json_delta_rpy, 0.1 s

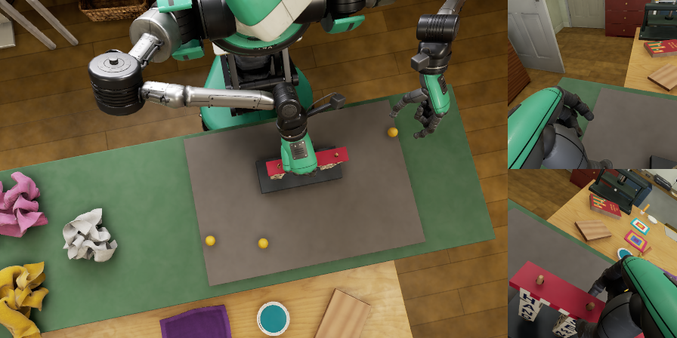R 492 40 993, 1 17 -98, 100 1 1, 19, tips 16 22 124, 15 67 125, 7 45 62, -10 43 56, -22 42 51. L 453 282 1048, 30 -42 -86, -81 -58 0, 38, tips 15 -10 124, 15 -83 125, 7 -44 74, -10 -40 66, -22 -39 59. Base. Camera 602 -119 1865, -13 3 -99, 19 98 0

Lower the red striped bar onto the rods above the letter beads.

{"right": {"position": {"x": 0.0, "y": 0.0, "z": -1.0}, "grip": 0.05, "thumb": {"thumb_x": -0.3, "thumb_y": -4.8, "thumb_z": 1.3}, "index": {"index_x": -0.8, "index_y": 4.2, "index_z": 1.4}}}
